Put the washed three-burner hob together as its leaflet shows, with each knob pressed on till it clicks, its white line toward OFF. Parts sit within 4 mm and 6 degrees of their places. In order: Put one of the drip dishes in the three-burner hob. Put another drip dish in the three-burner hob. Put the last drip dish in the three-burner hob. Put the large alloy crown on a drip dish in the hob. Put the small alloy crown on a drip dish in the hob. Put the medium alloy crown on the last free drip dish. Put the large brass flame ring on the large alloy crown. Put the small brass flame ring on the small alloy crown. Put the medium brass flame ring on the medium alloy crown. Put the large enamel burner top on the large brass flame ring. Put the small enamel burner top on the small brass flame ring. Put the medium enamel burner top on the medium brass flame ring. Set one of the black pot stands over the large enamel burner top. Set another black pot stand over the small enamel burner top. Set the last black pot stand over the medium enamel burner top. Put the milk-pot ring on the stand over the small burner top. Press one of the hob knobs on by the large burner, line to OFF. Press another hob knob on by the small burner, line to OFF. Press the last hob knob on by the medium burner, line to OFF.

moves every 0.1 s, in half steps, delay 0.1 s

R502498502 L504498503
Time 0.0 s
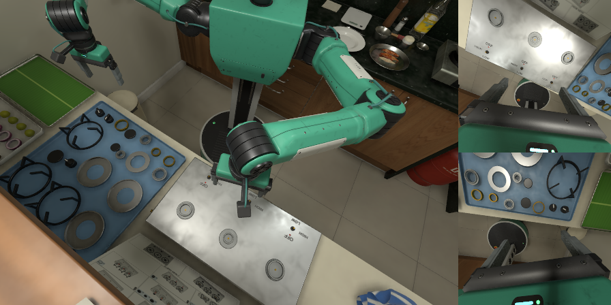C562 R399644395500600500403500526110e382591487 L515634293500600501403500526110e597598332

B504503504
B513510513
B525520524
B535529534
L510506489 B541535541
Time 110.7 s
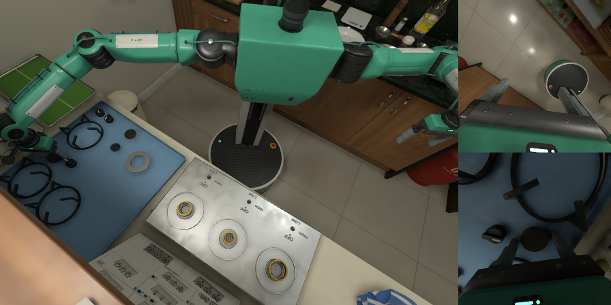C562 R333706346500600500400500503058e393626412 L677651344500600501400500506110e717625423

R500498502498500500490
R502498500498500500490
R502498500500500500490
hold
hold
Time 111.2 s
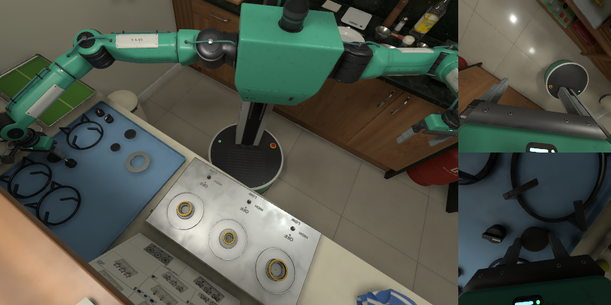C562 R333706346500600500400500503058e393626412 L677651344500600501400500506110e717625423

hold
R502498502
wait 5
R504498503
hold
R502498502
hold
R500496502
R500484502
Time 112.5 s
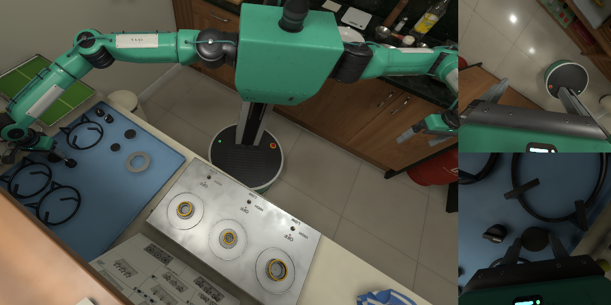C562 R333706346500600500400500503058e393626413 L678651344500600501400500506110e717625423

R502466502
R504442501
R511424498
R537424486500502500500
R565434472
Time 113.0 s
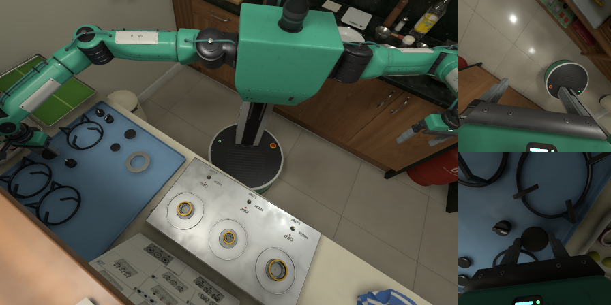C562 R335694346500600500400500503058e393622417 L677651344500600501400500506110e717625423

R590452460500502500500
R599468453500504500500
R605480451500504500500
R605486453500504498500
R605486453498504498500
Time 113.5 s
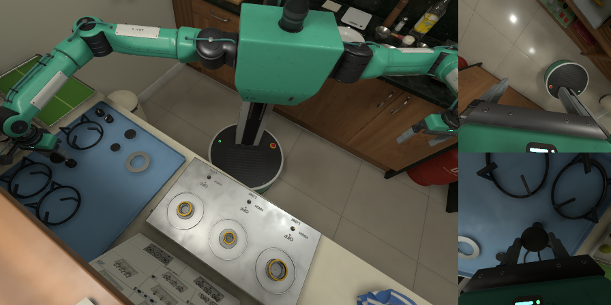C562 R359684334499600500400499506058e393620420 L678651344500600501400500506110e717625422

R605486453498504498500
R605488453500504500500
R605488451500504500500
R605488453500504498500
R605486453500504498500
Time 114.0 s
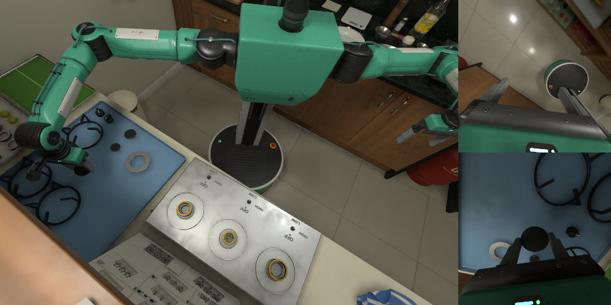C562 R386682321499600500401500510058e393623413 L678651344500600501400500506110e717625423

R605486453500504500500e501516447
R605486453500504500500
R603486452498504500500
R603488454500504500500
R605488453500504500500
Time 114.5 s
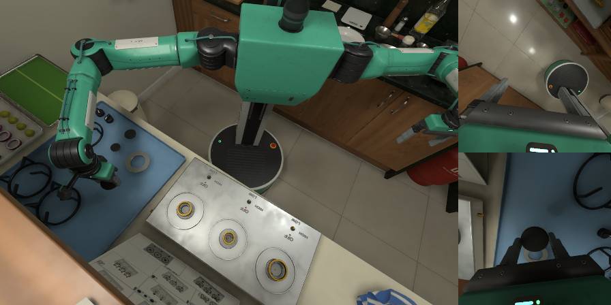C562 R414679308500600500401500514058e395628398 L678651344500600501400500506110e717625423

R605488453500504500500
R603486452498504500500
R603486452498504498500
R605486454500504498500e534514414
R605488454500504500500e541510411
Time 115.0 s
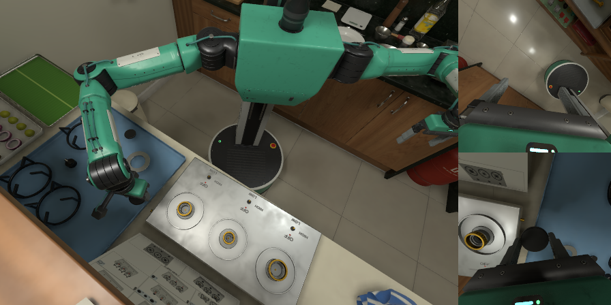C562 R441676295500600500402500518058e402634376 L678651344500600501400500506110e717625423

R603490452498504500500e545508414
R603494452498504500500
R603496454500504500500
R605498454500504500500
R603498452498504500500
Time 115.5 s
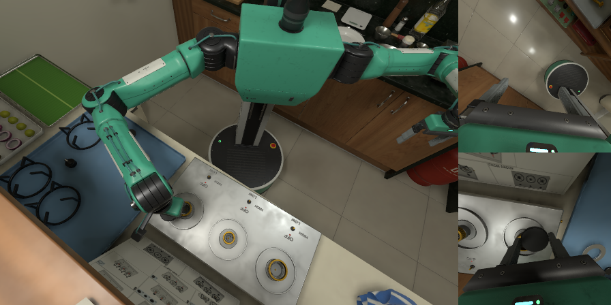C562 R469675282500600500402500522058e416637353 L678651344500600501400500506110e717625423

R603498452498504500500
R601498454498504500500
R601498454498504500500e580500430
R603496454498504500500e586492431
R603496454498504500500e589494438
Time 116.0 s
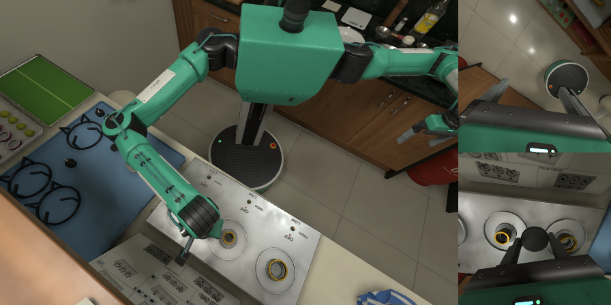C562 R497675269500600500403500526058e437637334 L678651344500600501400500506110e717625423

R603498454498504500500e595496443
R601496454498504500500e598492447
R601496454498504500500e603492452
R601498454498504500500e608490457
R601498452498504500500e613486464
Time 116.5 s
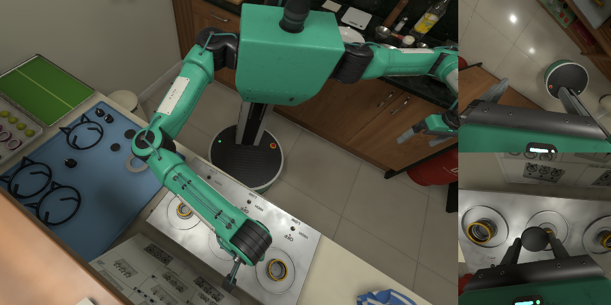C562 R525675256500600500405500530058e463635321 L678651344500600501400500506110e717625423

R599496453498504498500e619482467
R590496460498504498500e611480476
R575496466498504500500
R553496474
R533496485
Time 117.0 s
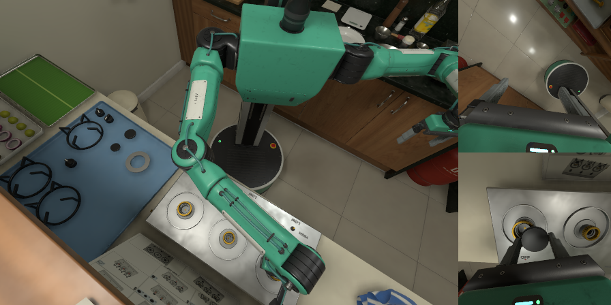C562 R549675245500600500406500533058e490631316 L678651344500600501400500506110e717625423

R513496492
hold
hold
R497498504
R497500504
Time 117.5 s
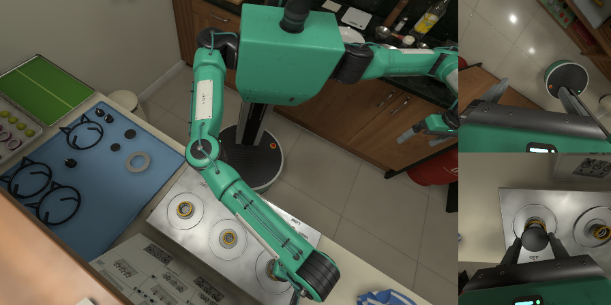C562 R552675243500600500406500533058e493630316 L678651344500600501400500506110e717625423

R498516502
R496530501500502500500
R496530501
R495520503
R497514504
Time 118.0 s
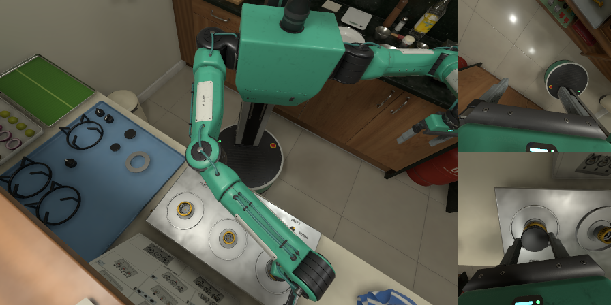C562 R551681243500600500406500534058e493633316 L678651344500600501400500506110e717625423

R497510504
R498506502
R498504502
R500502502
R499502504
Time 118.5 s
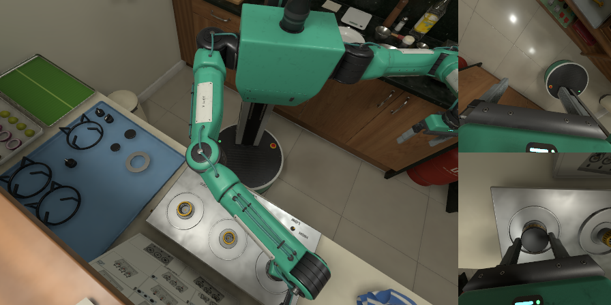C562 R551683243500600500406500534058e493635316 L678651344500600501400500506110e717625423

hold
hold
R498498502
hold
hold
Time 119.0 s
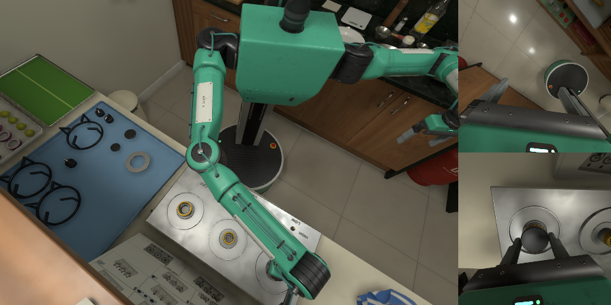C562 R551683243500600500406500534058e493635316 L678651344500600501400500506110e717625423

hold
R497498504500500500516
hold
hold
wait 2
R497488504
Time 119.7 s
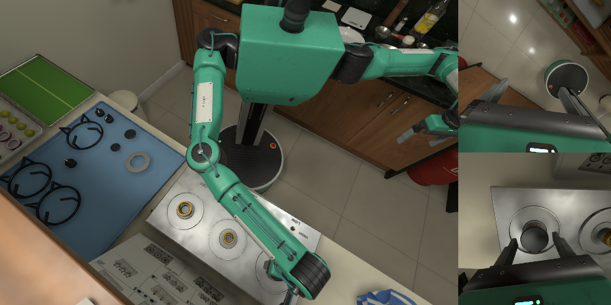C562 R551683243500600500406500534074e493635316 L678651344500600501400500506110e717625423

R493476507
R477468518
R456466533
R431472547
R415484561500500498480
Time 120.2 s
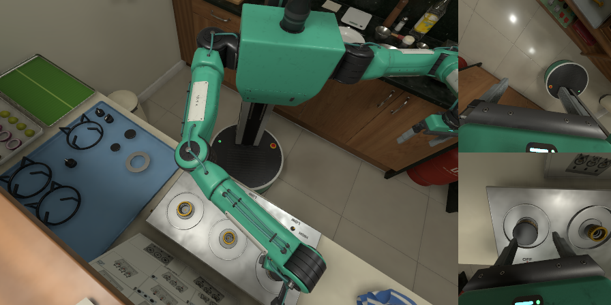C562 R543676249500600499406500534074e480635317 L678651344500600501400500506110e717625423

R406494568e384518527
R405498570502502500500e389514534
R408498568
R405502570
R403502569
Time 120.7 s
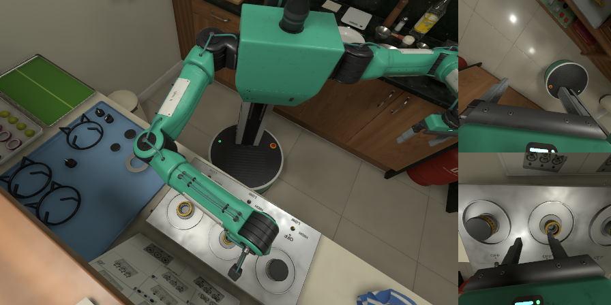C562 R519676266500600499406500535054e450639327 L678651344500600501400500506110e717626423

R403502569
R405502570
R405500570e414498565
R405502570
R404500567502502498500
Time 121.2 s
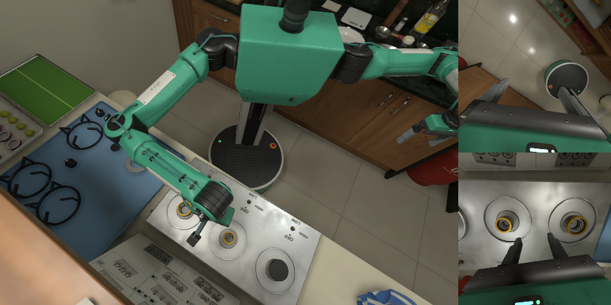C562 R494676284500600499406500535054e425641344 L678651344500600501400500506110e717625423

R404502567
R406502568
R405502570
R405500570
R406502568
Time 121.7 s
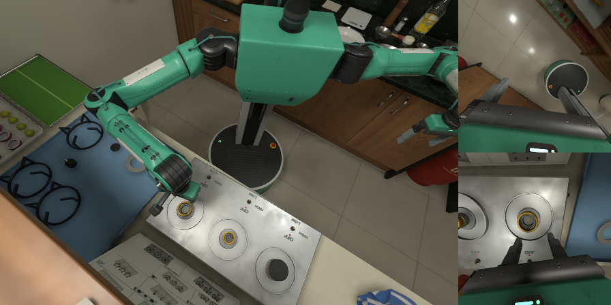C562 R469677302500600499406501535054e406638369 L678651344500600501400500506110e717625423

R408506568
R408514568
R408520566
R408524564502502500500
R410526566
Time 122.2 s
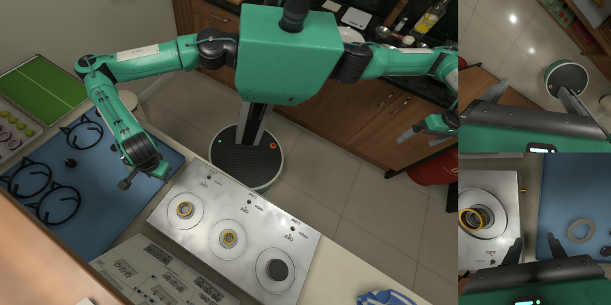C562 R445681319500600500407500536054e395631398 L678651344500600501400500506110e717625423

R410528566
R410528566
R410526566
R410526566
R410526566
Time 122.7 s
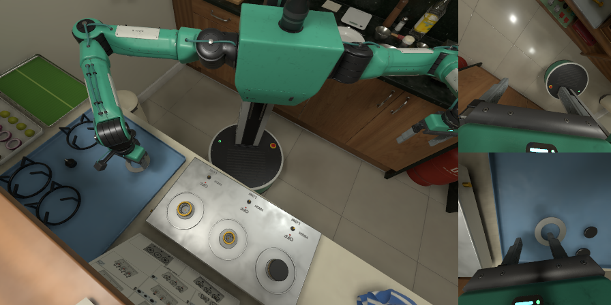C562 R421688336500600500407500536054e394618423 L678651344500600501400500506110e717625423

R410528564e511460571
R410526564500502500500
R412526565
R421524562
R433520552
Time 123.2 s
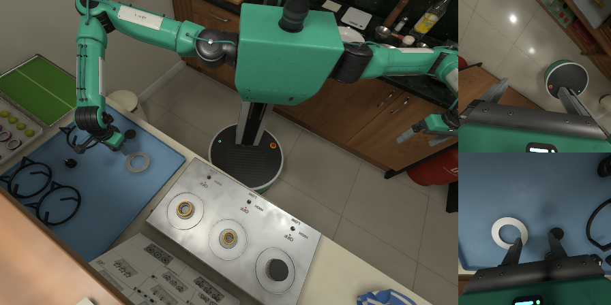C562 R398696352500600500407500537054e397607439 L678651344500600501400500506110e717625422

R447514538
R465510527
R481504515
hold
hold
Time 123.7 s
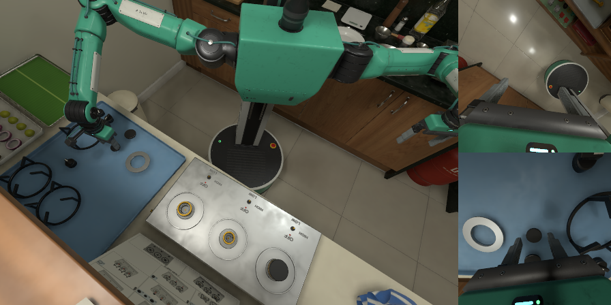C562 R389698358500600500407500537054e398605442 L678651344500600501400500506110e717625422

R502498502
R502500502
R505514505
R511530510
R509534508
R503526505
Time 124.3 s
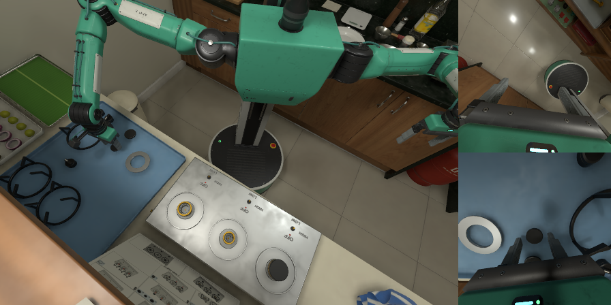C562 R391704359500600500407500537054e398605441 L678651344500600501400500506110e717625422

R500516502
R500508502
R502504502
R502500502
hold
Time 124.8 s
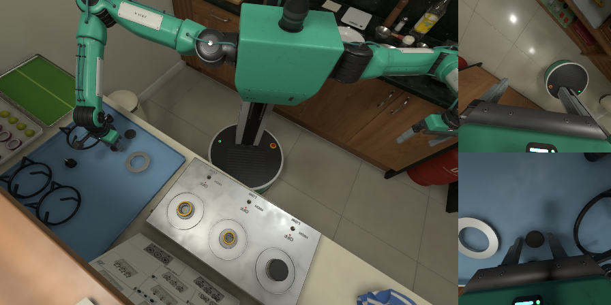C562 R391706359500600500407500537054e398606440 L678651344500600501400500506110e717625422

R500498502500500500460
R500498502500500500460
R502498502500500500460
R502498502500500500490
R500498502500500500490
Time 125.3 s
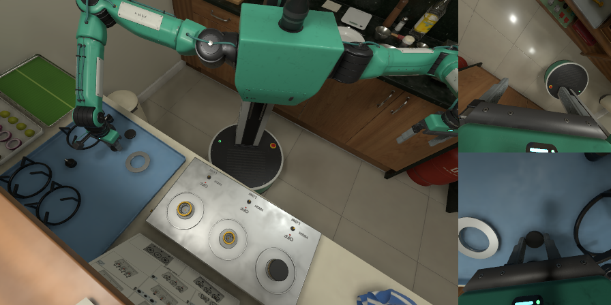C562 R391706359500600500407500537038e398606440 L678651344500600501400500506110e717625422

R500498502500500500490
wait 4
R502484500
R507470497
R523460486
R541458470e497512495
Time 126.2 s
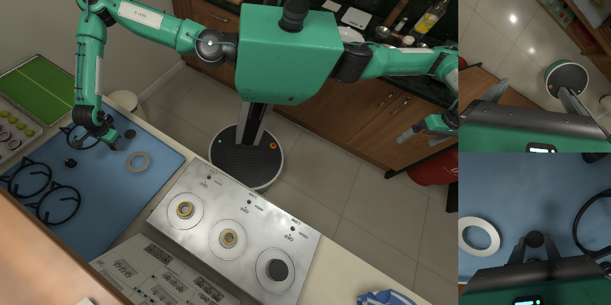C562 R392702358500600500407500537038e398605441 L678651344500600501400500506110e717625422

R562460454e491524480
R574464443
R581468438
R583470439
R583468439
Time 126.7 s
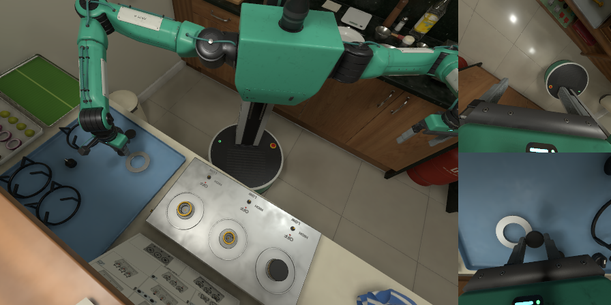C562 R409693345500600500407500537038e395613431 L678651344500600501400500506110e717625422

R585468439498498500500
R585468437
R583470437
R583470439
R583468439
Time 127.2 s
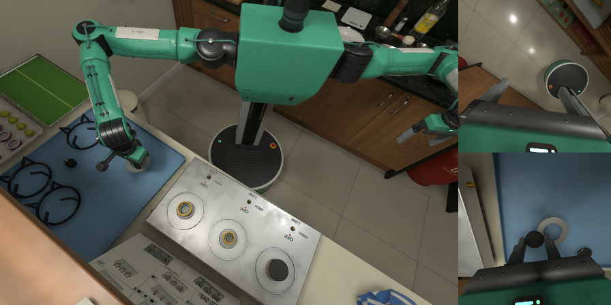C562 R432685328500600500407500536038e394625410 L678651344500600501400500506110e717625423

R583468439500498500500
R583468439e522538394
R583470439e528528393
R583470439
R583474439
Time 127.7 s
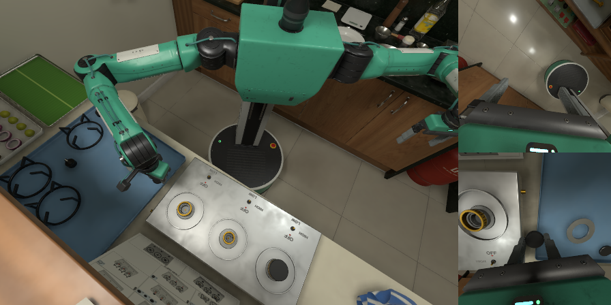C562 R454677311500600500406500535038e400635382 L678651344500600501400500506110e717625423

R585480439
R585488437
R587494437
R585498437498498500500
R585496437e567504414
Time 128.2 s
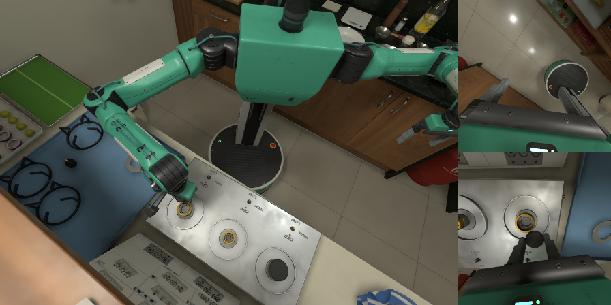C562 R477674294500600501406500535038e415640356 L678651344500600501400500506110e717625423

R585496437e566488420
R585496437e570476422
R583496437e575482427
R581496438e578490434
R574498445498498500500
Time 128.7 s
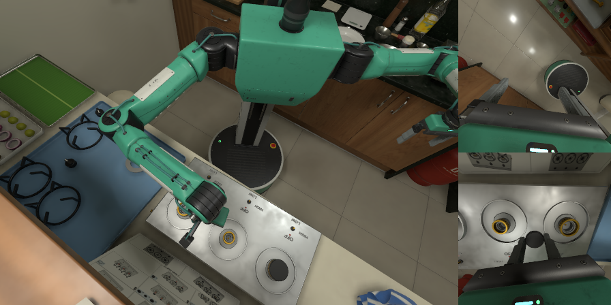C562 R500674277500600501406500535038e434636336 L678651344500600501400500506110e717625423

R562498454
R544498469
R528498480
R512498490
hold
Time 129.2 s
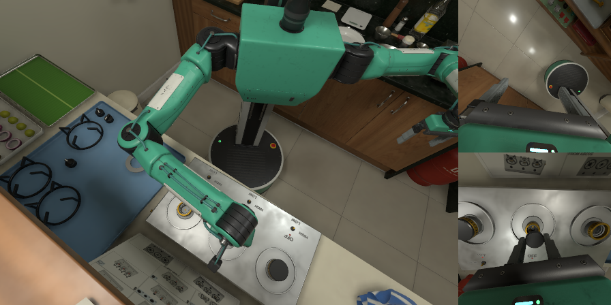C562 R513674267500600500406500534038e445636329 L678651344500600501400500506110e717625423

hold
hold
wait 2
R495498503
hold
hold
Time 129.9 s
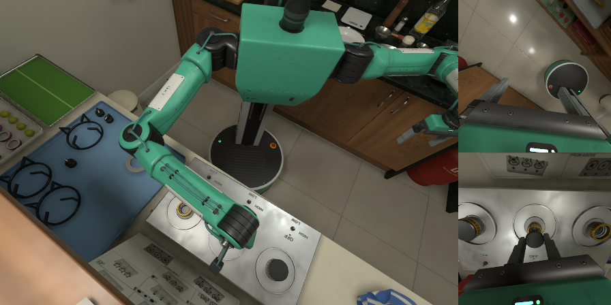C562 R513674267500600500406500534038e445636329 L678651344500600501400500506110e717625423

hold
R500520502
R500538502502500500500
R498538502
R498522502
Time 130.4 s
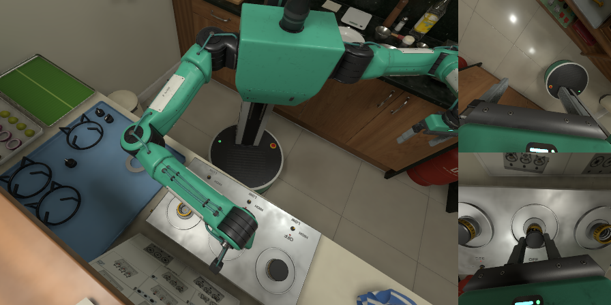C562 R513680267500600501406500534038e445639329 L678651344500600501400500506110e717625423

R498512502
R497510504
R498508502
R498506502
R500504502
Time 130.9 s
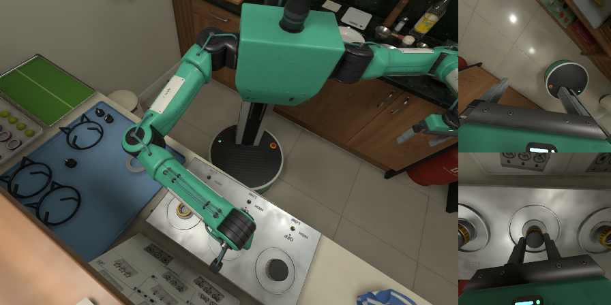C562 R513683267500600501406500534038e445640330 L678651344500600501400500506110e717625423

hold
hold
R498498502
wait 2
R498498502500500500516
hold
R499498504
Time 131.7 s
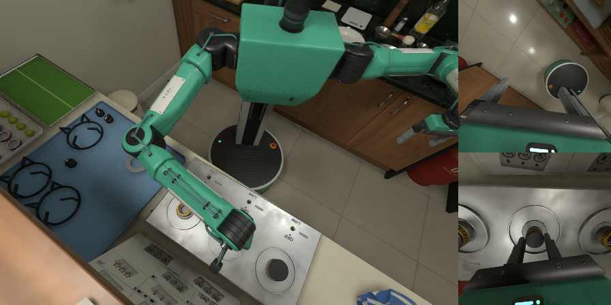C562 R513683267500600501406500534054e445641330 L678651344500600501400500506110e717625423

hold
R497492504
R495478503
R486468514
R470462532e465478516
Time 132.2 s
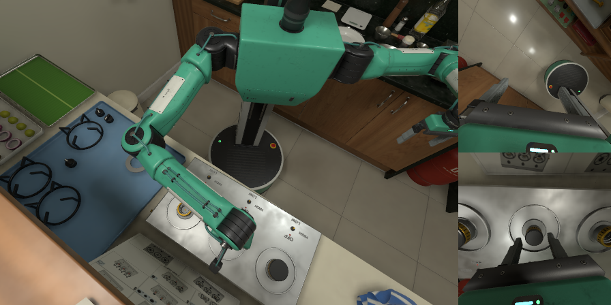C562 R512680268500600501406500534054e444639330 L678651344500600501400500506110e717625423

R451468551500500500510e444482531
R432478566e429494547
R423490576
R420496580500502500500
R422500580
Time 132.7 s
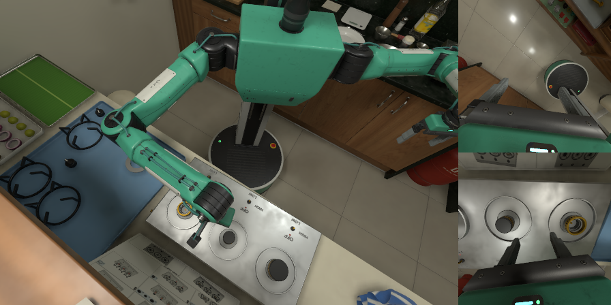C562 R495675285500600500406500534064e425637344 L678651344500600501400500506110e717626423

R422502580
R420504580
R420506580
R420504578
R420504578
